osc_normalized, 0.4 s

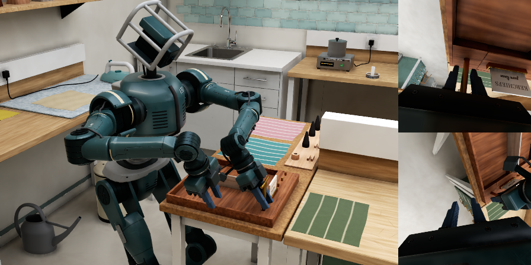R 524 -248 1004, 9 43 -90, -10 90 42, 29. L 593 -72 942, 55 14 -83, -23 97 1, 28. Base. Camera 1212 -1123 1642, -60 71 -36, 76 65 0

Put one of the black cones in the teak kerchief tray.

[0.000, 0.000, 0.000, 0.000, 0.000, 0.000, 0.47, -0.041, -0.010, 0.057, 0.000, 0.000, 0.000, 0.50, 0.000, 0.000, 0.000]
